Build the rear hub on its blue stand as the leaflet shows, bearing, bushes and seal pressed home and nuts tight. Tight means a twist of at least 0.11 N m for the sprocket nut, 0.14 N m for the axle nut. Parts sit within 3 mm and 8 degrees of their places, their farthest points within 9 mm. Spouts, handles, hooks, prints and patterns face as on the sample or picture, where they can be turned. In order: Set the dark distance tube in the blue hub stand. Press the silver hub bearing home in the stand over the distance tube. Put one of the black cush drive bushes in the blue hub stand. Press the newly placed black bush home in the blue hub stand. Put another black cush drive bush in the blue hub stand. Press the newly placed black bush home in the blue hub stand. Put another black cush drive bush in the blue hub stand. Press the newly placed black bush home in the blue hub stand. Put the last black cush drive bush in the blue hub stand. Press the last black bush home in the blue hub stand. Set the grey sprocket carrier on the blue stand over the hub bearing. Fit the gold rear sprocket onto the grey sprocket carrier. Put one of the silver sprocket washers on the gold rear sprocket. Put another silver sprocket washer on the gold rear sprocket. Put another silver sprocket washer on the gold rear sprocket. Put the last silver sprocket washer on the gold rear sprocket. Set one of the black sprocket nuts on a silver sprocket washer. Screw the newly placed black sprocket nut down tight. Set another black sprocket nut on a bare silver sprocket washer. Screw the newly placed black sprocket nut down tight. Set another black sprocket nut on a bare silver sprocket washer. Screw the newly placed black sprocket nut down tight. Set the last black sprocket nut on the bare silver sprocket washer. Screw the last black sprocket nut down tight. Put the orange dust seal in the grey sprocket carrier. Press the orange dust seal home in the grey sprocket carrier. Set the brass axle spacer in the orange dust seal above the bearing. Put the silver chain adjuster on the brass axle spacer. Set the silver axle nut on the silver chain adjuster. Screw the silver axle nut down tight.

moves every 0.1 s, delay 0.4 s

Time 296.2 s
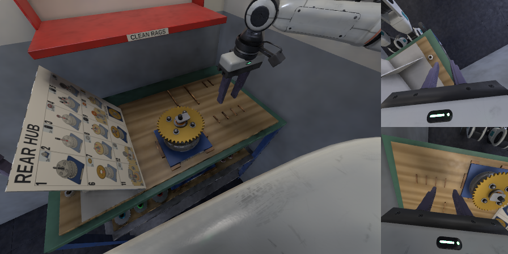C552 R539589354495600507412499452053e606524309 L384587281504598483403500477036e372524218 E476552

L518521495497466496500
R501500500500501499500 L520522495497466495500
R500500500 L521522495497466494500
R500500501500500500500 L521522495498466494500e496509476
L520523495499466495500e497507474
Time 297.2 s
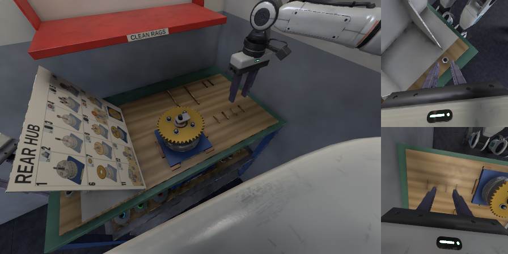C552 R548592358500600500412500453053e606525310 L402610278537593499497500400036e370533205 E476552

L500505500
hold
hold
hold
hold
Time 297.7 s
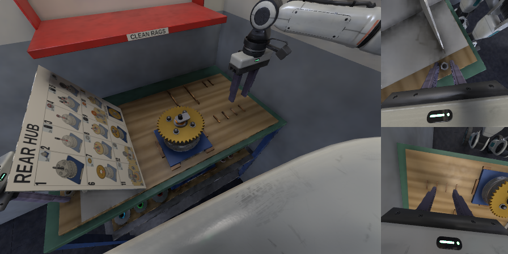C552 R548592358500600500412500453053e606525310 L405620277541591506516499401036e370536202 E476552

L499500500500500500464
hold
L500500500
hold
hold
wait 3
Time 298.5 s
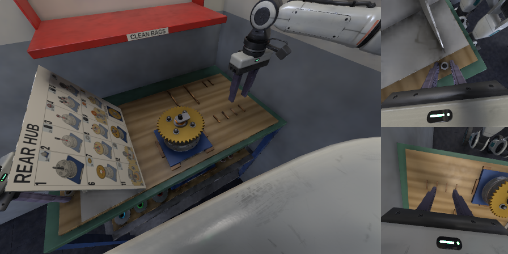C552 R548592358500600500412500453053e606525310 L405620278541591506516499401025e370536202 E476552

L500494500
L500485500
L501472500
L502461500
L503454500500500500500
L503449500e501485497
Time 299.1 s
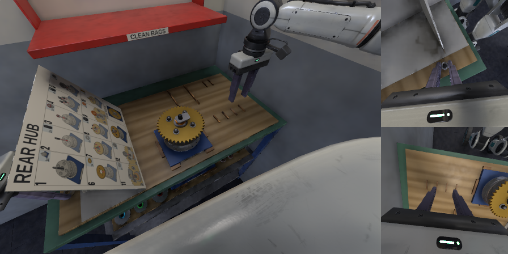C552 R548592358500600500412500453053e606525310 L405618278541591506516499401023e370536202 E476552

L503448500
L503448501
L503448501
L503448501
L504448500
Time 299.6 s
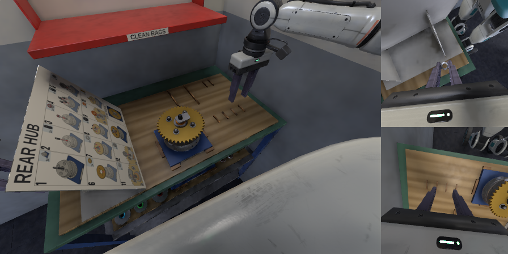C552 R548592358500600500412500453053e606525310 L407592278540591507516500401023e370529198 E476552

L504448501
L506449503e504479513
L511451505
L521458511
L531467518
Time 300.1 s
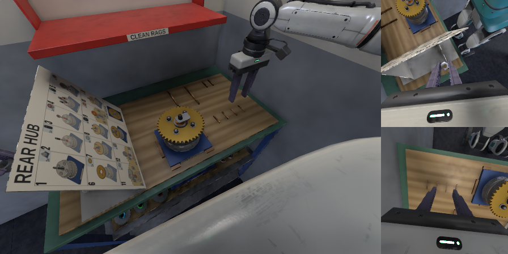C552 R548592358500600500412500453053e606525310 L408565278540591507516500401023e371523201 E476552

L539478524
L543488526e512482530
L544500526500499500500e512486528
L543509526501497500500e512491528
L542517526501497499500e511496526
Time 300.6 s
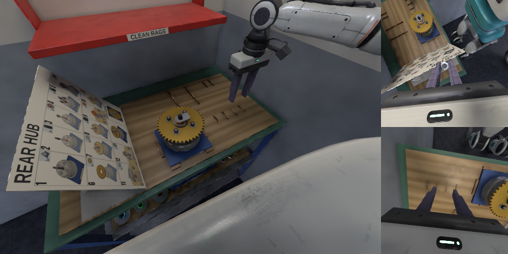C552 R548592358500600500412500453053e606525310 L420542284540591506516500401023e374512212 E476552

L541522525501497499500
L540525524501496499500
L539525524501496500500
L539524525500497500500
L540525525500497499500e521500530
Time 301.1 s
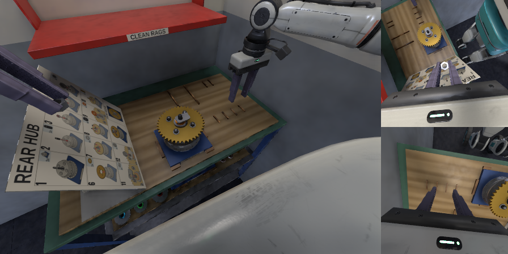C552 R548592358500600500412500453053e606525310 L444545298540591507519499402023e381505229 E476552

L540525525501496499500
L539524525501496500500
L539524525501497500500
L539524525501497499500
L537524523501497499500e529506525
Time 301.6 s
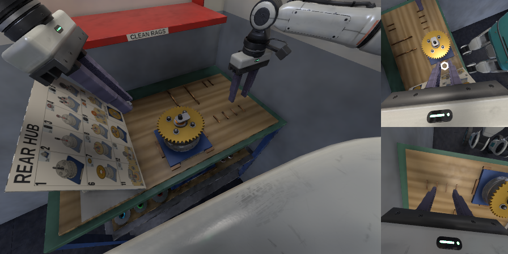C552 R548592358500600500412500453053e606525310 L466559312539591509525499403023e391505246 E476552

L533523521501497500500
L523523516501497500500
L513523509
L505518504
L501512501
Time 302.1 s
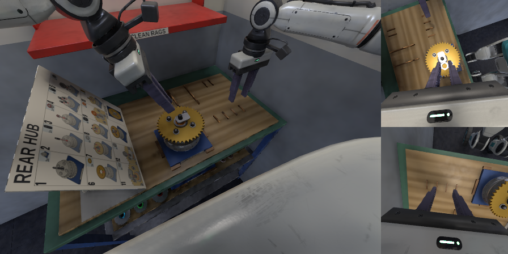C552 R548592358500600500412500453053e606525310 L488572325539591512531499405023e407508262 E476552

hold
L500501500
hold
hold
hold
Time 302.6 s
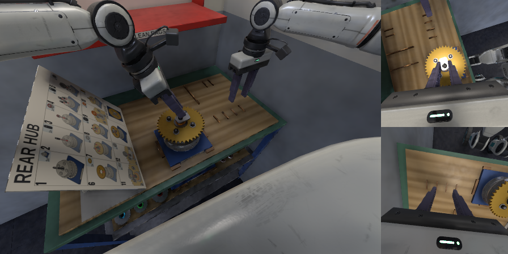C552 R548592358500600500412500453053e606525310 L494582328539591513533500405023e413513268 E476552

L500502500
L500504500
L500505500
L500506500
L500506500
L500505500
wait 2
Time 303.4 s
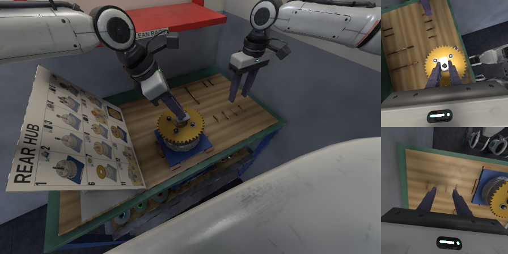C552 R548592358500600500412500453053e606525310 L494583328539591513533500405023e413514268 E476552

L500501500500500500516
hold
hold
hold
L500500500500500501500
L499500500498500507500
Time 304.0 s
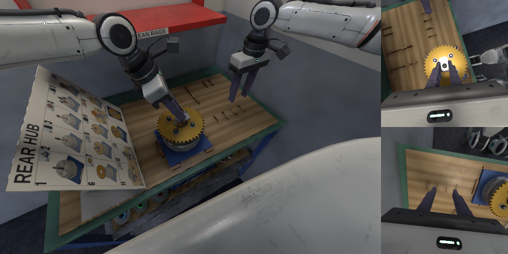C552 R548592358500600500412500453053e606525310 L494585328539591513533500405025e413514268 E476552

L498501500495500514500
L499502500493500519500
L498502499493500522500e554486512
L498501499494500519500
L499500499496500513461
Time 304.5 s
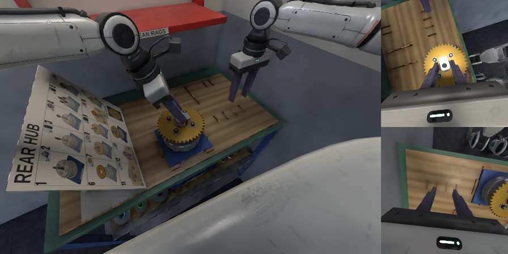C552 R548592358500600500412500453053e606525310 L493585328535593512533500405039e416513269 E476552

L499500500498500507500
hold
hold
hold
hold
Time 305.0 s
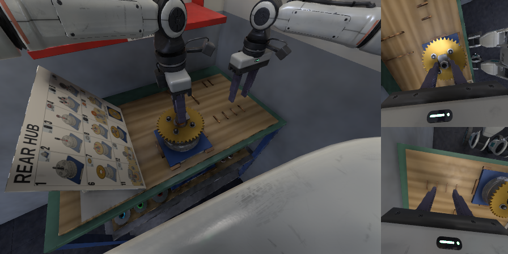C552 R548592358500600500412500453053e606525310 L492586328501600500533500405039e441509274 E476552

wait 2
L500501500500518500500
L500501500500537500500
L500501500500547500500e496506501
L500501500500552500500
L500501500500554500500
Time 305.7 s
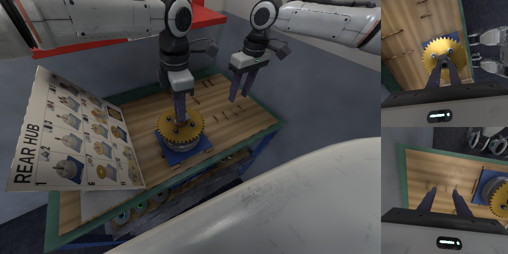C552 R548592358500600500412500453053e606525310 L492586328500600500522500402023e441509275 E476552

L500501500500554500500e497506501
L500501500500554500500
L500501500500555500500
R500500500 L500501500500555500500e497506501
L500501500500554500500
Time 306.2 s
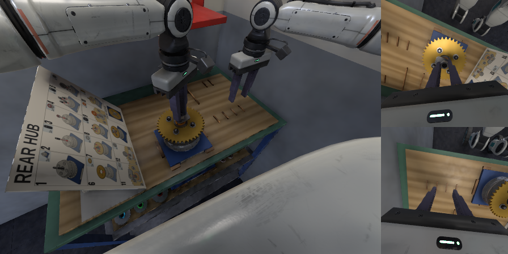C552 R548592358500600500412500453053e606525310 L492586328500600500431500427023e439513276 E476552

L500501500500554500500e499504501
L500501500500554500500
L500501500500554500500
L500501500500554500500e499504501
L500501500500554500500
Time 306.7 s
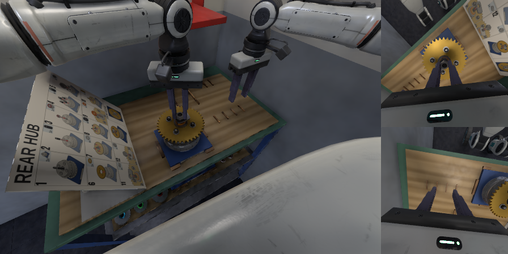C552 R548592358500600500412500453053e606525310 L492586328500600500403500523023e438516276 E476552

L500501500500554500500
L500501500500554500500
L500501500500555500500e500503501
L500501500500555500500
L500501500500554500500
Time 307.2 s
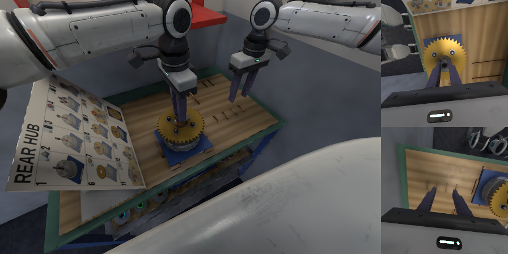C552 R548592358500600500412500453053e606525310 L492586328500600500461500592023e437519277 E476552

L500501500500554500500e499504500
L500501500500554500500
L500501500500554500500e500501500
L500501500500554500500
L500501500500554500500
